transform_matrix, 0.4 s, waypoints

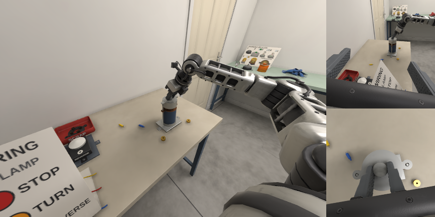R 532 -316 192, 50 11 -86, 20 -98 0, 25. L 332 315 444, 45 -87 -18, -87 -40 -29, 110. Base. Head -29 36. Camera 117 -43 475, 71 -39 -59, -49 -87 0
right matrix: 0.844 0.203 0.497 0.532 0.173 -0.979 0.106 -0.316 0.508 -0.004 -0.861 0.192; gripper: 0.025
left matrix: -0.177 -0.873 0.454 0.332 -0.289 -0.395 -0.872 0.315 0.941 -0.286 -0.183 0.444; gripper: 0.110
base: 0.000 0.000 0.000
head: -0.507 0.627

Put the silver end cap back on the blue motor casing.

right matrix: 0.843 0.203 0.498 0.532 0.173 -0.979 0.106 -0.317 0.509 -0.004 -0.861 0.180; gripper: 0.000
left matrix: -0.177 -0.873 0.455 0.332 -0.289 -0.395 -0.872 0.315 0.941 -0.286 -0.182 0.444
